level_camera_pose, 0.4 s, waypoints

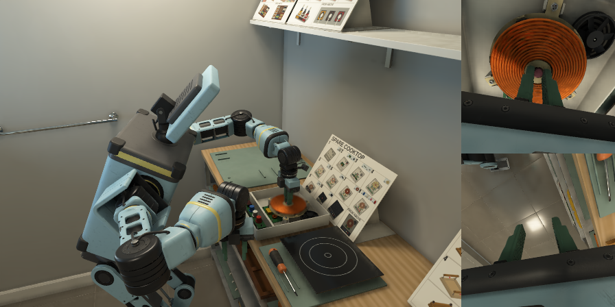R -17 704 807, -1 100 1, 100 1 1, 44. L 208 791 1231, 1 100 0, 28 0 -96, 14. Base. Camera 855, -2 42 91, 100 4 0
R496676452499600501600501501044 L552698558501600500528500404014 B500500500

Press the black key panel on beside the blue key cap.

L552697558500600500529500404029
